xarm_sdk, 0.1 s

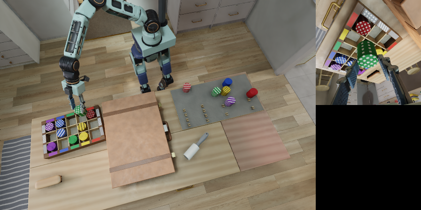R 341 -624 219, 35 -35 -87, 73 69 1, 53. Base. Camera 859 -345 1116, -34 16 -93, 43 90 -1
arm.set_servo_cartesian([340.8, -623.6, 218.5, 179.3, 29.9, 133.1])
arm.set_gripper_position(327)
base.move(0.0, 0.0, 0.0)

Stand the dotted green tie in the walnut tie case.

arm.set_servo_cartesian([328.8, -680.8, 190.2, 179.8, 30.7, 130.5])
arm.set_gripper_position(300)
base.move(0.0, -0.1, 0.0)
